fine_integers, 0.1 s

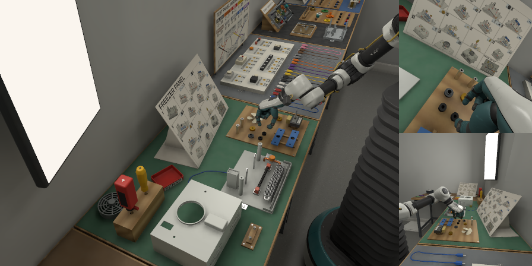R 377 -440 54, 12 7 -99, 49 -87 0, 16, tips 15 25 125, 16 69 126, 6 43 74, -10 40 66, -21 39 59. Base. Camera 1183 322 927, -41 -65 -64, -83 55 -3
37683,-44046,5400,-29924,-7890,-2155,1622,1511,2476,12455,1561,6859,12574,634,4335,7424,-987,4022,6617,-2106,3883,5914,0,0,0

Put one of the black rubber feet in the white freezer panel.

37783,-44194,5266,-29928,-7877,-2163,1660,1520,2444,12461,1550,6886,12577,611,4314,7417,-992,4029,6637,-2115,3927,5892,1,-10,-3
